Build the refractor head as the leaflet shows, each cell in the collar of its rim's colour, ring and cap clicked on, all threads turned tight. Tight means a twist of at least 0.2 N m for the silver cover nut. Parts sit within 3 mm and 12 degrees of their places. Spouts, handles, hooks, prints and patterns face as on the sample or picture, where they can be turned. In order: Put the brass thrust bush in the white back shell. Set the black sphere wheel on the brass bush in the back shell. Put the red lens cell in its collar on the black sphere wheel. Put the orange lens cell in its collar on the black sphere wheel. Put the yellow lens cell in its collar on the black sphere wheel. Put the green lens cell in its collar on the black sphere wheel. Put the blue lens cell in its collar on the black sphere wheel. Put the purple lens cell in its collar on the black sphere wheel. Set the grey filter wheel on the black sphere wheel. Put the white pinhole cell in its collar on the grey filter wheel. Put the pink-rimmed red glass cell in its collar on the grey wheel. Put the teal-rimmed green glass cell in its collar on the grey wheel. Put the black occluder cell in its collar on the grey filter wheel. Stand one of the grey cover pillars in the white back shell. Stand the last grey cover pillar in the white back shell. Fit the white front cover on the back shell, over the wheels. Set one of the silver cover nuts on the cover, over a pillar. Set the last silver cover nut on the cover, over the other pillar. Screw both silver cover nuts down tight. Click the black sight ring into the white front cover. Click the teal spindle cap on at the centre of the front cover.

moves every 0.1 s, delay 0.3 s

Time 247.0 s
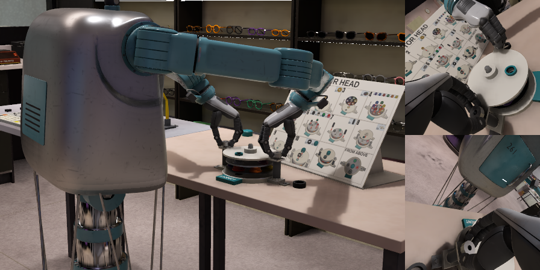C512 R553597659501600499402501521019t515530623i523564625m506564625e552536591 L519598694500600501401500514018t516470624i525437625m506437625e451535757

R500499500500535500500t501512497i499493499m500490497 L500499500500534500500
R500499499501534499500i500493498e497491472 L500499500500533500500t501493498
R500500499501534499500t501513496e497486476 L500500500500534500500t500494499i499504499m500503499
R501500499500534500500 L500500500500535500500t500495499m500502499
R501500499500534500500e498484486 L500499500500535499500e515513489
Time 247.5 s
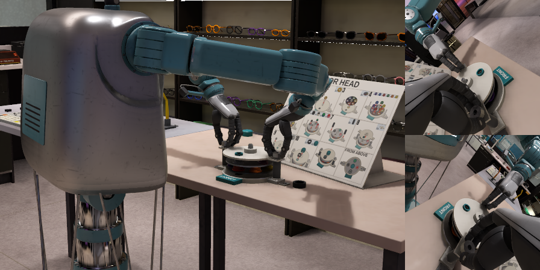C512 R553597659500600499441501581018t515530623i523564625m506563625e551533574 L519598694500600501435500576019t515470624i524437626m506436625e452527757

R500500499500534500500 L500499499500535499500t500496499
R499500499500535500500e497502491 L500500499500536500500
R499500500500537500500e495522490 L500500500500538500500i499503499
R500500499500540499500e495532495 L500499500500540500500t500495499
R501500499500545499500 L500500500501544500500t500493498i499504498
